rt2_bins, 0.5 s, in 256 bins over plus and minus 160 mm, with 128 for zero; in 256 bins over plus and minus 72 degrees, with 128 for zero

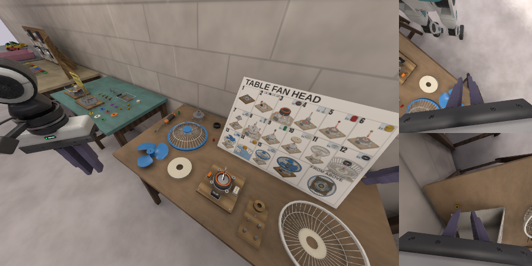R 388 -680 85, 28 19 -94, -52 85 1, 32. L 381 300 229, 0 0 -100, -25 97 0, 17. Base. Camera 153 -3 573, 73 -3 -68, -4 -100 0

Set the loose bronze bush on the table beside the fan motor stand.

0 145 115 103 129 125 117 192 128 128 128 128 128 128 222 128 128 128
